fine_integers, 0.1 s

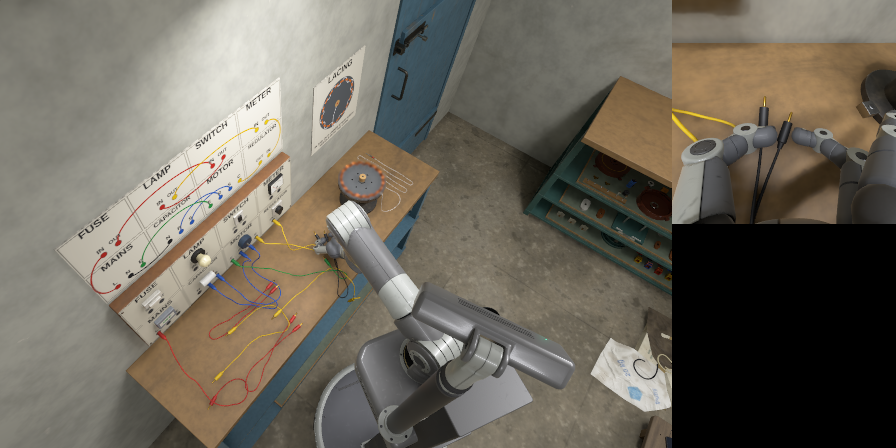R 689 25 832, 77 12 -62, 24 -96 11, 17, tips 0 -20 157, 30 125 157, 0 20 160, -30 125 157. Base. Camera -119 443 2381, 47 -26 -85, -38 -92 7
68921,2528,83218,-27994,-4199,-13603,1672,0,-2032,15657,3034,12474,15700,0,1971,15974,-3035,12494,15681,0,0,0

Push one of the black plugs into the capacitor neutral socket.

69035,2530,82955,-28015,-4187,-13620,1825,0,-2147,15863,3034,12479,15715,0,1975,15980,-3034,12383,15792,6,1,0
